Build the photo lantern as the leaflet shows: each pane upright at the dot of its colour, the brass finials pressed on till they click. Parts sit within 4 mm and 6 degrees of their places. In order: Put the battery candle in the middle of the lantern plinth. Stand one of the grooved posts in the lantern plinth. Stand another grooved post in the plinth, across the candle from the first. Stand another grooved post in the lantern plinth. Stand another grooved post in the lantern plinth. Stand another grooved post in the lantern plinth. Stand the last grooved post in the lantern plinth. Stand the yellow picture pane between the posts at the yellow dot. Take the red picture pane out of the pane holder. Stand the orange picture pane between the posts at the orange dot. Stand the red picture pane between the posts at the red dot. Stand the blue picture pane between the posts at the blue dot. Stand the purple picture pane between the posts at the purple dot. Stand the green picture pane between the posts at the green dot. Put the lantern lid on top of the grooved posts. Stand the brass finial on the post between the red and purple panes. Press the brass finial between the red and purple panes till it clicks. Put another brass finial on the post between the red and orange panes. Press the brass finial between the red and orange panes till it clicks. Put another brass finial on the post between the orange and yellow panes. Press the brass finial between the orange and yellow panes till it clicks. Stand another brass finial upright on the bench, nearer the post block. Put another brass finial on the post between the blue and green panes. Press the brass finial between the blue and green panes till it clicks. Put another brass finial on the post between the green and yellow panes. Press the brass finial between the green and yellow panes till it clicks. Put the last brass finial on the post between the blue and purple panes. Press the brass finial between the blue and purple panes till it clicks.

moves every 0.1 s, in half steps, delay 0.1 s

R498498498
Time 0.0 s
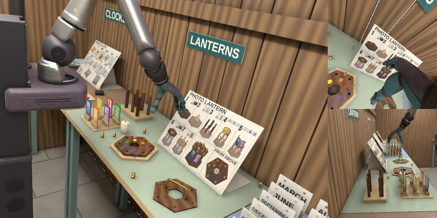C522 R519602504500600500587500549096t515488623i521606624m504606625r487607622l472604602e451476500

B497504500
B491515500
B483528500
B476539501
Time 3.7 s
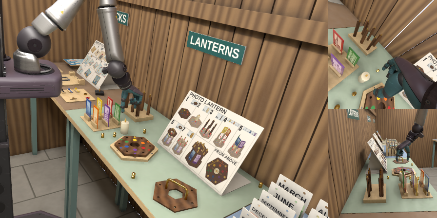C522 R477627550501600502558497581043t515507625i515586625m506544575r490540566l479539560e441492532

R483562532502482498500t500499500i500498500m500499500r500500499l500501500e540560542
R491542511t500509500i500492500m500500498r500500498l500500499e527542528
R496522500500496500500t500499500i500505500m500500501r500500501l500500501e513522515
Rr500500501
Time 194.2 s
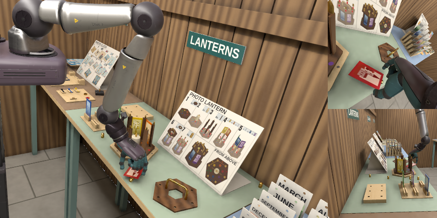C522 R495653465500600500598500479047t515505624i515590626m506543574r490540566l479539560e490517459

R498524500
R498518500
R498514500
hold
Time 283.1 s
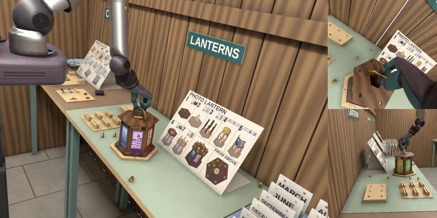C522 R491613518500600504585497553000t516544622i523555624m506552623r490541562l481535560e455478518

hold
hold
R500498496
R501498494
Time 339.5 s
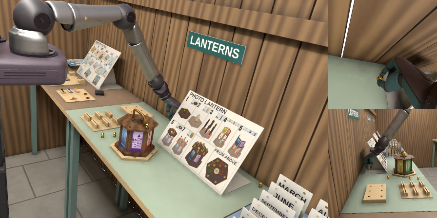C522 R532635577506600501599494516002t515535624i516558626m506544567r491540559l480538556e461518533

R426390521500496500500
R414398506500496500500
R408404486
R414412456498496500500
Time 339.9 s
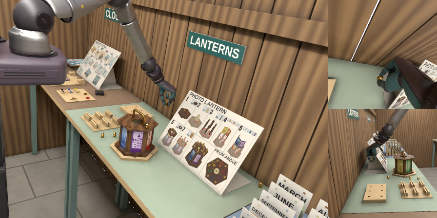C522 R518617578506600502598494518002t515535624i516558626m506544567r491540559l480538556e449498536

R425420429
R447432401500498500500
R465444381500500500500
R482456367
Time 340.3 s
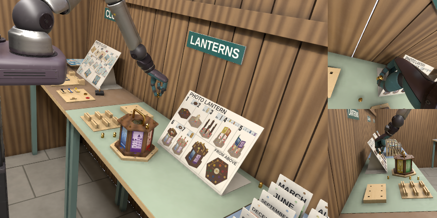C522 R509606562507600502598493519002t515535624i516558626m506544567r491540559l480538556e437482534

R493464362
R499472361
R500480365
R498500368
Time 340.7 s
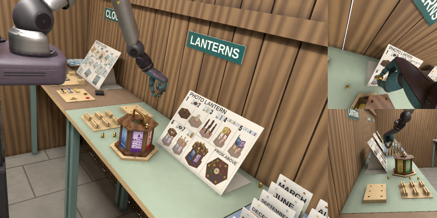C522 R509602541506600501598494519002t515535624i516558626m506544567r491540559l480538556e448471516

R498522374
R502556395
R505582423
R504586455
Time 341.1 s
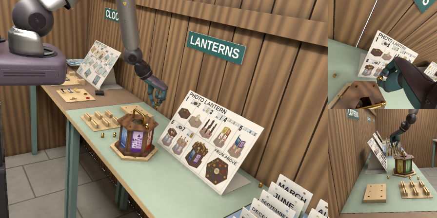C522 R509609523506600501598494519002t515535624i516558626m506544567r491540559l480538556e462474503

R502572480
R499542492
R498520496
hold
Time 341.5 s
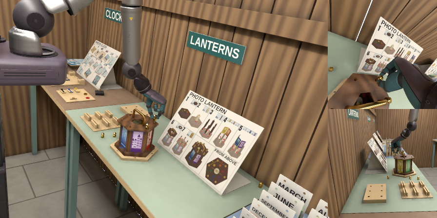C522 R509619520506600501598494519002t515535624i516558626m506544567r491540559l480538556e469482503

hold
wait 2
R498500496
R498502496
R498506496
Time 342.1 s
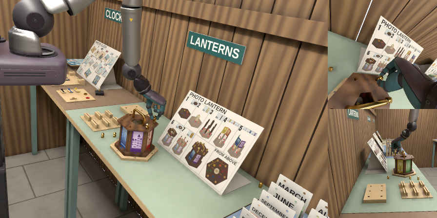C522 R509619520506600501598494519002t515535624i516558626m506544567r491540559l480538556e469483503

R498508498
R498510498
R498510498
R498508498
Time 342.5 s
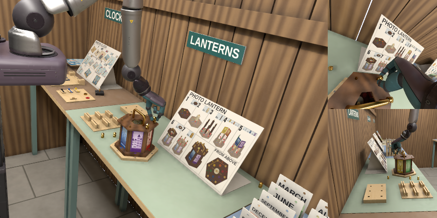C522 R509621520506600501598494519002t515535624i516558626m506544567r491540559l480538556e470484503

R500504498
R500502498
hold
hold
hold
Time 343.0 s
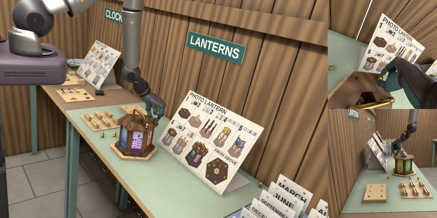C522 R509622520506600501598494519003t515533625i516559626m506544567r491540559l479538557e470485503

Rt501507498i501494498l500500501
Rt500499500i500499500l500500501
Rt500498500i500502500l501500500
Rt500496500i500504500l501500500
Rt500493500i499508500m500500502r500500502l500500501
Ri499508500r500500503
Rt500497500i499504500m500500502r500500503l499501502
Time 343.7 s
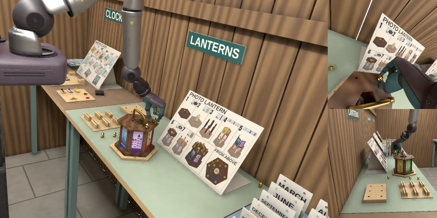C522 R509622520506600501598494519014t515527625i515567626m507544568r491540561l479538557e470485504

Rm500500502l500501502
R498494498m500500502r500500502l500501501
R500484500m500500502l500501501
R496476498m500500502r499500502
R488470497500500502500m500500502
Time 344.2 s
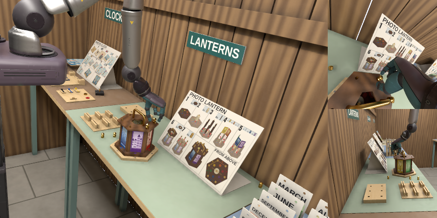C522 R509620521506600501598494519014t515527625i515567626m507544571r491540564l479539559e469483503

R479472494m500500502r500500502
R475476494m500500502
R475488492m499500502r500501501
R484496496
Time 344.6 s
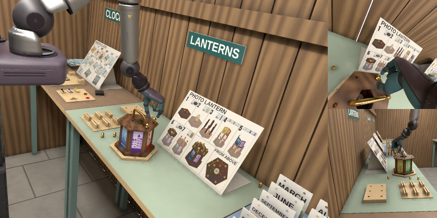C522 R506616520505600501598495519013t515527625i515567626m507544573r490540565l478539559e466479503

R490506497m500500501
R496512498m500500501
R496518498
R498520496
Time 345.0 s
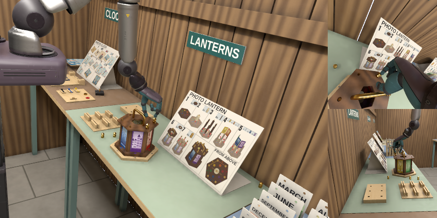C522 R505617520505600501598495519013t515527625i515567626m506543574r490540566l478539559e467480503

R494520497
R494520497
R493512495
R496498496
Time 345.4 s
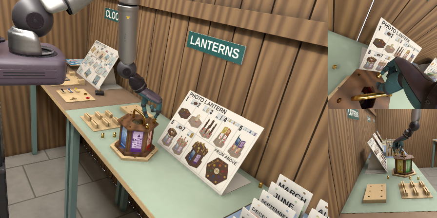C522 R505618520507600502598493519013t515527625i515566625m506543574r490540566l478539559e468481504

R498488496
R500484498
R506484497
R516492501
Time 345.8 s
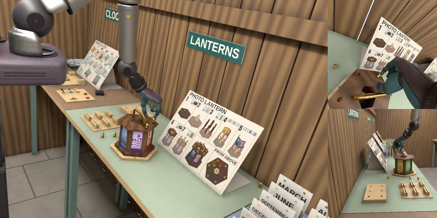C522 R505617520505600501598494519013t515527625i515567626m506543574r490540566l478539559e467479503

R522506502
R524520502
R518526502
R510528501
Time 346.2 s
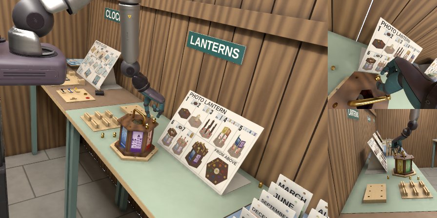C522 R509618520505600501598495519013t515527625i515567626m506543574r490540566l478539559e468482503

R504522500
R500514498
hold
hold
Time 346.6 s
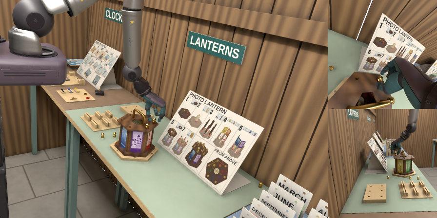C522 R509622521505600501598495519013t515527625i515567626m506543574r490540566l478539559e470485504

hold
R498500498t500506500i501494500
hold
Ri501493500
R498500498t500505500i500494500
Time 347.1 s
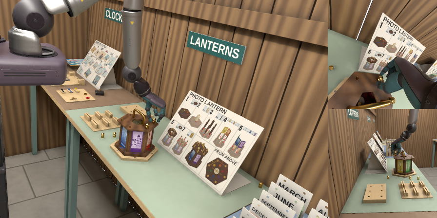C522 R509622521505600501598495519006t515532625i516562626m506543574r490540566l478539559e470485504

Rt500505500i500494500
Rt500501499i500497499
Rt501506498i502492497m500500499r500500499l500500499
Rt501512496i502487495m500500497r500500497l501500497
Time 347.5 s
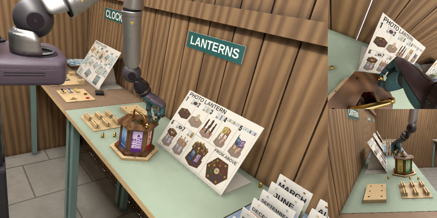C522 R509622521505600501598495519003t515533625i516559626m506544574r490540566l478539559e470485504

Rt501515495i502486495
Rm500500497r500500497
R498498496t502515495m500500497r500500497l501501498
R498494496m500500497l501501498
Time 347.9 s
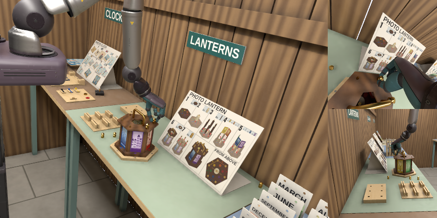C522 R509622521505600501598495519001t515534624i516557625m506544571r490540562l479539557e470485504

R500492498i503486495m500500497r500500497l500500498
R500490498m500500497l500500498
Ri502486495m500500497r500501497l500500498
hold
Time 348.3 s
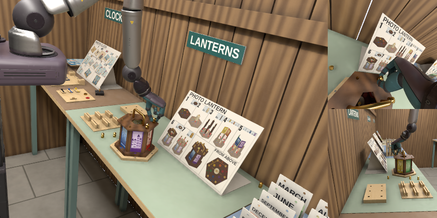C522 R509621521505600501598495519001t515534624i517557626m506544567r490540559l479540554e470484504

Rm500500497r500501498l500501498
hold
hold
R498502498t501507498i501493498
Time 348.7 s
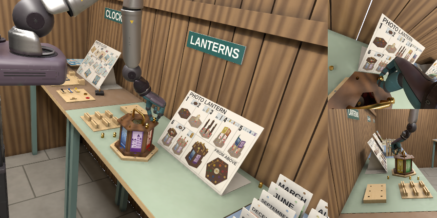C522 R509621521505600501598495519002t515534624i516557625m506544564r490541557l478541552e470484504

R498506498t499500500i500499500m500500501r500500501l500499501
R498506498t500498500i500502500
R500498498t500496500i499504500
R500476498t500490499i499512499m500500502r500500502l500500502
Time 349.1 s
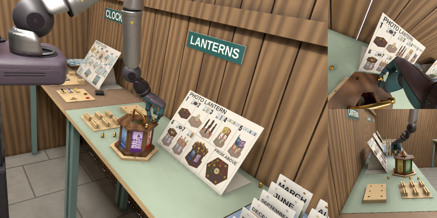C522 R509622521505600501598495519005t515532624i516559626m506544565r490541558l478540553e470485504

R498456502t500490500i499512499m500498504r500498503
R491458529500498500500t501495500i500508500m500498504r500499506l501499505
R483474560t500499500i500502500m500498504e462482540
R477500595t500501500m500500502l501499504e460508570
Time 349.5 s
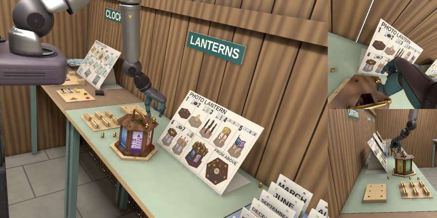C522 R508616525505600501598495520018t515523624i515570625m506542569r491540563l479539557e465480506

R473518617500496500500i500499500m500500502r500500502l500500502
R469534625m500500502
R469544623m500500502r500500502l500500501
R472562613500498500500m500501502
